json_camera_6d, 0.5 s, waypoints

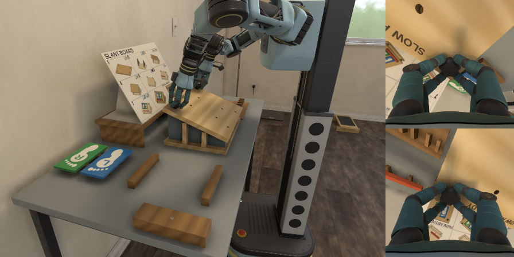R 27 -216 1227, -32 81 49, 12 55 -83, 12, tips 20 -14 130, 19 15 130, -19 14 130, -19 -14 130. L -66 -99 978, -32 81 50, 31 59 -75, 11, tips 19 13 130, 19 -14 130, -19 -13 130, -19 14 130. Base. Camera 499, 0 -91 -42
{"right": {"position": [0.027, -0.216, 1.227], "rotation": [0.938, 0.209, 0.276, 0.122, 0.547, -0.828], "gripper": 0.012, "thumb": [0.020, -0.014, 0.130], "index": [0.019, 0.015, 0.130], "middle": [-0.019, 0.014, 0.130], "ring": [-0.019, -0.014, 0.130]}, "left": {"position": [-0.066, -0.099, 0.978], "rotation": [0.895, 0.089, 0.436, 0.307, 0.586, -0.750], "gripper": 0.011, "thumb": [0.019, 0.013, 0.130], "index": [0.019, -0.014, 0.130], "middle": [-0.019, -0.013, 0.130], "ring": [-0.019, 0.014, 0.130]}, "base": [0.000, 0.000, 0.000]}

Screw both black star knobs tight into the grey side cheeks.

{"right": {"position": [0.028, -0.217, 1.226], "rotation": [0.944, 0.240, 0.227, 0.066, 0.536, -0.842], "gripper": 0.000, "thumb": [0.019, -0.011, 0.129], "index": [0.019, 0.009, 0.128], "middle": [-0.019, 0.008, 0.128], "ring": [-0.019, -0.009, 0.128]}, "left": {"position": [-0.065, -0.101, 0.977], "rotation": [0.913, 0.126, 0.387, 0.250, 0.576, -0.778], "gripper": 0.000, "thumb": [0.019, 0.011, 0.129], "index": [0.019, -0.009, 0.127], "middle": [-0.018, -0.008, 0.128], "ring": [-0.018, 0.009, 0.127]}, "base": [0.000, -0.001, -0.001]}
